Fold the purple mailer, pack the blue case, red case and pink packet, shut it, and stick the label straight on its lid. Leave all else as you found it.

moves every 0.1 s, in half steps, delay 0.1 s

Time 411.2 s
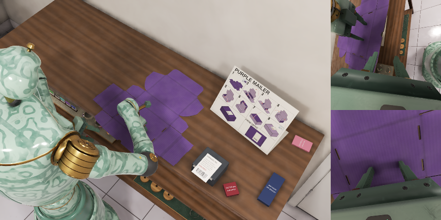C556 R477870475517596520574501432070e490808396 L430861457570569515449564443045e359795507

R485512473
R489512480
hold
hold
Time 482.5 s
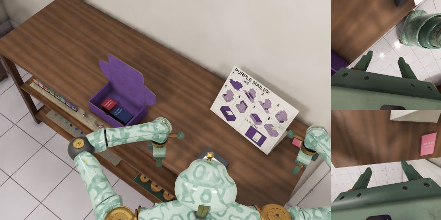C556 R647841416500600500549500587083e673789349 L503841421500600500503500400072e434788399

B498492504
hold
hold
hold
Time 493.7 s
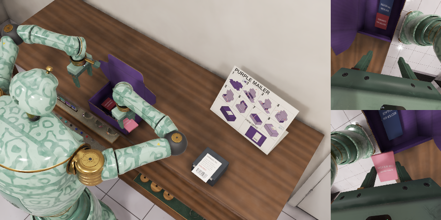C556 R461842466501600499570500571053e512794421 L416822506500600500444500417072e348774527

R455504607502480501500e438522588
R479504611502480501500
R494502574502486501500
hold
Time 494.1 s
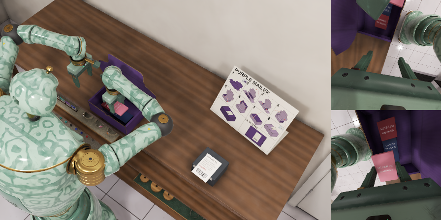C556 R453843488500600498559501581053e501798436 L416822506500600500444500417072e348774527

R501500502
hold
R502506501
R506540500500502500500
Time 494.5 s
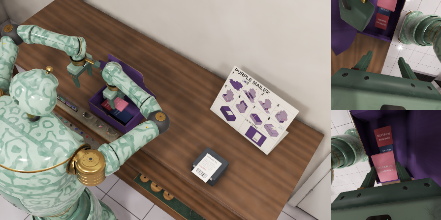C556 R453843489500600500558500581053e501798436 L416822506500600500444500417072e347774527

R513578498
R515598498502502501500
R515594498502504501500e492576477
R509568499
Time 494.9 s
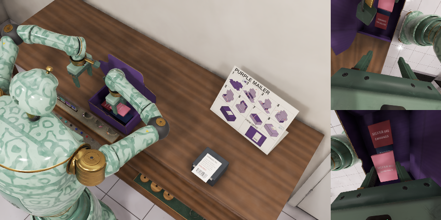C556 R456859489500600500559500580053e500812432 L416822506500600500444500417072e347774527

R502538499501500498518
R501516498501500498500
hold
hold
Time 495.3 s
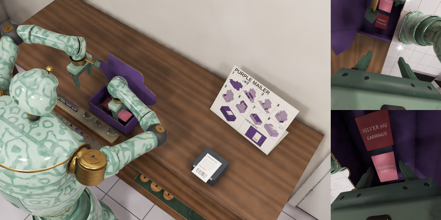C556 R457867489500600500560500580071e499816431 L416822506500600500444500417072e347774527

hold
hold
R500452500
R499406502
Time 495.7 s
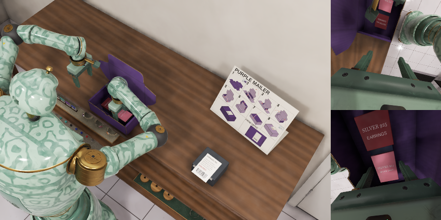C556 R457863489500600500560500580071e500814432 L416823506500600500444500417072e347774527

R499384502
R498392499
R499432498
R501472498
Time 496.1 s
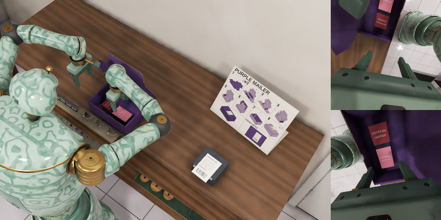C556 R456843489500600500560500580071e502798434 L416822506500600500444500417072e347774527

hold
R500498500
hold
R498492499e501486498 L499490498e497484497
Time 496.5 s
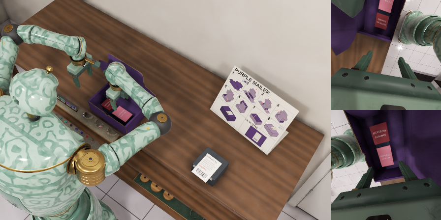C556 R457843489500600500560500580071e502797434 L416822506500600500444500417072e347774527

R499478498e500458494 L499478498e496464493
R499462498e497434491 L499464498e493448488
R499450498502500501500e495424490 L499452498e494440486
R501444498e495424490 L499444498e495438484
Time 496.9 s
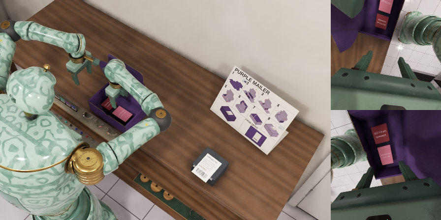C556 R456836489500600500560500580071e502785433 L416815506500600500444500417072e347764525

R501454498e492436491 L498452499e496448486
R500456500e490442493 L500456500e495450488
R498458499e490446493 L500458500502500499500e497452489
R499456498e490446493 L501456498e497452489
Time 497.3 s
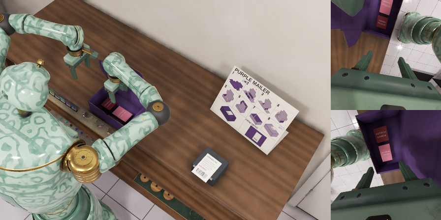C556 R456826489500600501560500580071e500772431 L416805506500600500444500417072e346753522

R501454498e490446493 L499454498500500500500e497450489
R500452500e490444493 L500454500e497448489
R500454500e489444495 L500454500e497450489
R500454500e491446495 L500454500e497450489
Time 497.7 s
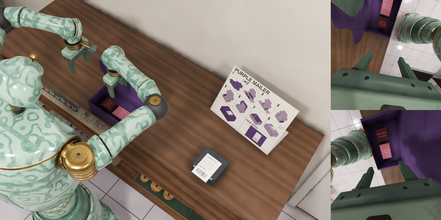C556 R456816489500600500560500580071e498760430 L416796506500600500444500417072e345743519

R500462500e493456496 L500462500e499458491
R501466498e493460496 L500464500e498462493
R500464500e491456495 L500464500e498460493
R500468500e490456497 L500468500e500460494
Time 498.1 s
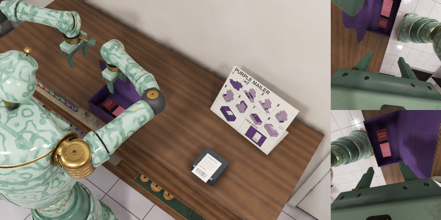C556 R457808489500600500560500580071e496751429 L416788506500600500444500417072e345734518

R499480498e494470498 L498482499e499474496
R501494498
L500500500
R501496502500500500500
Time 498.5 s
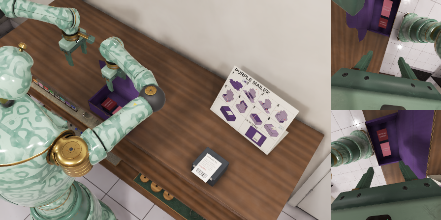C556 R457806489500600500560500580071e496748428 L416786506500600500444500417072e345731517

hold
hold
R523508453505500506467 L514524529495502494466
R552516413507500511500 L529550561491504489500
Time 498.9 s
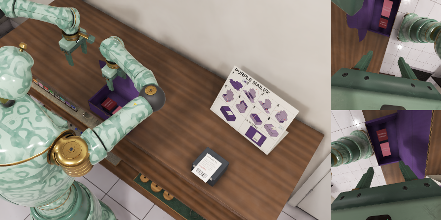C556 R459807483498600503560499580054e499748425 L418789510503600498443500417052e345732518

R582514416508500515500 L538562574488502486500
R601508449507500517500 L538560574490502486500
R607508499508500515500 L534562575490504484500
R606510543508500515500 L533564577490504484500
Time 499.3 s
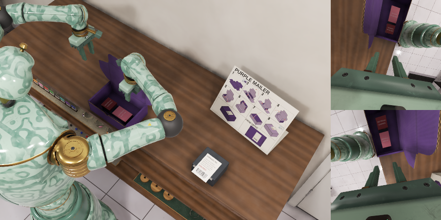C556 R477809475488599508560501580038e511754404 L425800523511599490442498419038e348747519

R606510564508500515500 L532564579490502484500
R600510562509500513500 L532558573492502485500
R564508536508500507500 L522536544495502490500
R523502513 L507514517499500496500
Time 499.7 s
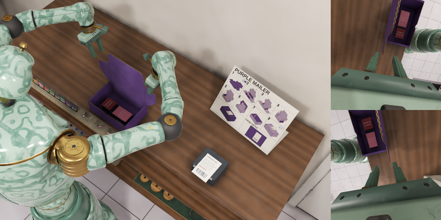C556 R497811487478597514560502580038e509759407 L432812537519597482440497420038e354757518

hold
L496498499
hold
hold
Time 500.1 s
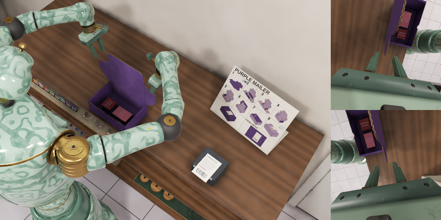C556 R497811487479597515560501580038e509759407 L432812537520597483440498420038e354757518

hold
R500498500 L500498500
hold
hold
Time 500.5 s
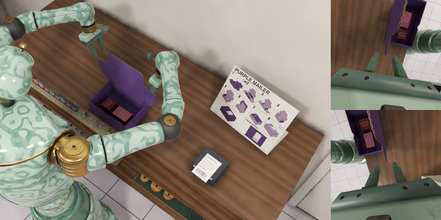C556 R497811487479597515560501580038e509759407 L432812538520597483440498420038e354757518

L501500498
hold
R493512502500502500500 L501514496
R485538508 L506538494
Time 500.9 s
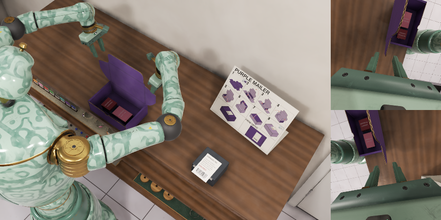C556 R497812488479597515560501580038e509759407 L432813537520597483440498420038e355758518

R479564513 L512562489
R479580513 L515578486
R485566508 L512566487
R491534503500500500500 L506534494
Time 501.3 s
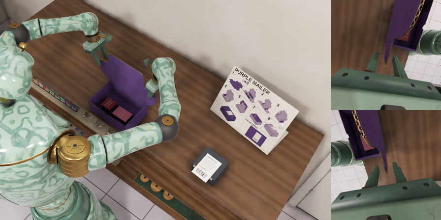C556 R493826490479597514560501580038e506767410 L435827535520597483440498420038e358766516

hold
hold
R501498498500500500462 L499498498500500500462
hold
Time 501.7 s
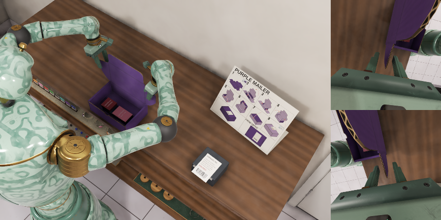C556 R493827490479597514561501580033e506768411 L435828535520597483440498420030e358766516

hold
hold
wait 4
R499498498
L498498499
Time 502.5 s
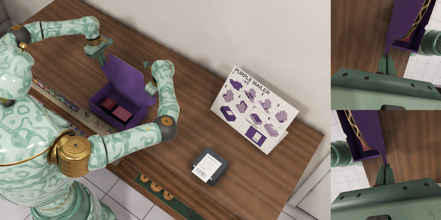C556 R493827490479597514561502579002e506768411 L435828535520597483440498420002e358766516

hold
R498498499
hold
R497498497500506500500 L499498498500494500500
R490498491501534498500 L493498489500466500500e474486509
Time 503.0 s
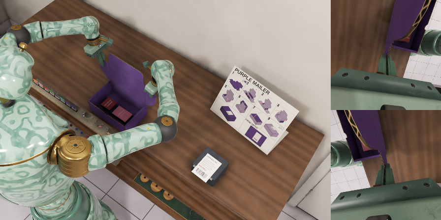C556 R493827490479597514561502579002e506768410 L435828535520597483440498420002e357766516

R482496484501568498500 L490498478502434501500
R474496482499590498500 L489496467499410502500
R469496486496600499500 L494496465498400506500
R466498494496604499500 L503498463498396506500
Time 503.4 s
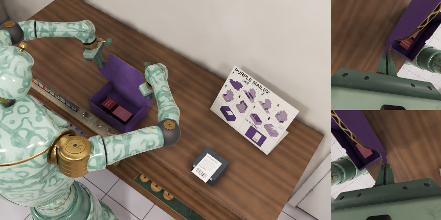C556 R489827487489597522592501539002e509765405 L433828530525597495487499401002e349761519

R465498500499604498500 L509500463499398504500
R463498503499600498500 L513500464499402504500
R464498508501594496500e475474553 L516498467499406504500
R468500509506582494500e474478551 L516500469504416499500
